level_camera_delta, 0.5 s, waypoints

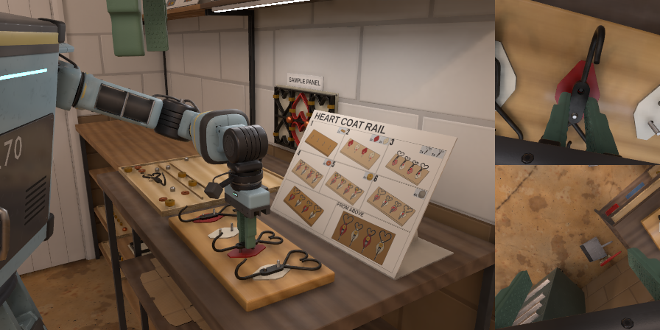R -87 -1 376, 0 100 0, -4 0 100, 110. L -8 407 814, 0 100 0, -49 0 87, 18. Base. Camera 457, 0 29 96, 100 2 0

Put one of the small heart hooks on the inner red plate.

R500500500500500500500 L500509500500501500491 B500501500
